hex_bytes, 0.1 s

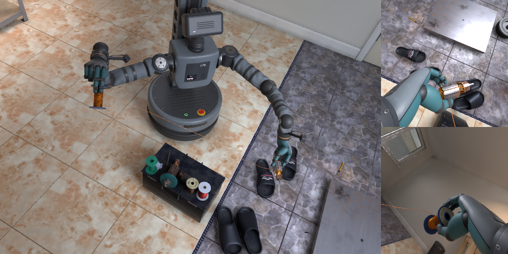R -234 850 809, -1 47 -88, 15 -87 -47, 27, tips 16 24 123, 24 70 125, 6 63 125, -10 43 55, -22 42 50. L 540 1243 800, -44 70 -57, -75 -63 -20, 34, tips 16 -21 125, 24 -71 126, 6 -68 126, -10 -43 56, -22 -42 51. Camera 1595, 9 78 62, 99 -11 0

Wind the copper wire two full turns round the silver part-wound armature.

84F8707C379A8237E0DF18008008008008008008008008008008008008008008007F47F980F88E79688CCCE800800800800800800800800800800800800800800800
